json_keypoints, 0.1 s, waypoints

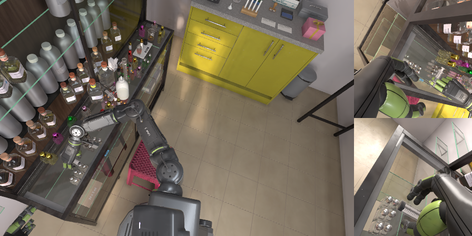R 508 -285 19, 3 -1 -100, 33 94 0, 37, tips 15 21 124, 24 72 125, 6 72 125, -10 42 60, -22 39 56. L 539 -33 167, -28 -95 -15, -50 1 86, 40, tips 15 -19 124, 24 -75 126, 6 -75 125, -10 -40 66, -21 -39 59. Base. Camera 109 -18 1142, -6 -50 -86, -97 -16 16
{"right": {"points": [504.3, -283.7, 138.5, 498.3, -311.8, 18.6, 517.0, -258.4, 18.6], "thumb": [15.1, 20.8, 124.1], "index": [24.4, 72.4, 125.1], "middle": [5.9, 72.2, 125.1], "ring": [-10.2, 41.7, 60.3], "little": [-22.0, 39.5, 55.6]}, "left": {"points": [572.5, 81.0, 185.8, 523.8, -32.5, 193.6, 554.1, -33.1, 141.4], "thumb": [15.1, -19.4, 124.3], "index": [24.1, -74.9, 125.5], "middle": [6.1, -74.6, 125.5], "ring": [-9.8, -40.1, 66.2], "little": [-21.0, -39.4, 59.2]}, "base": [0.0, 0.0, 0.000]}

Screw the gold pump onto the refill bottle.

{"right": {"points": [504.7, -283.1, 138.4, 498.8, -311.2, 18.5, 517.5, -257.6, 18.4], "thumb": [15.2, 20.1, 124.3], "index": [24.4, 72.0, 125.2], "middle": [5.9, 71.9, 125.2], "ring": [-10.3, 40.6, 64.8], "little": [-21.4, 38.8, 57.5]}, "left": {"points": [571.8, 80.3, 185.1, 523.2, -33.3, 192.9, 553.6, -33.8, 140.7]}, "base": [-0.3, 0.0, 0.000]}
